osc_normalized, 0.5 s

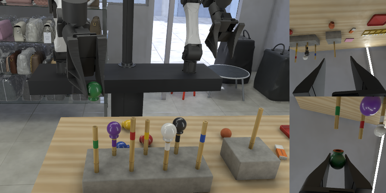R 699 -154 1035, 93 27 -25, -28 96 0, 33. L 383 295 1030, 80 -2 -60, 2 100 0, 58. Camera 1199 -141 1252, -89 18 -41, 17 98 5

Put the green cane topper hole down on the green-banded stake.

[0.185, 0.002, -0.148, 0.066, -0.106, -0.026, 0.40, 0.001, 0.001, 0.002, 0.000, 0.000, 0.000, -0.54]
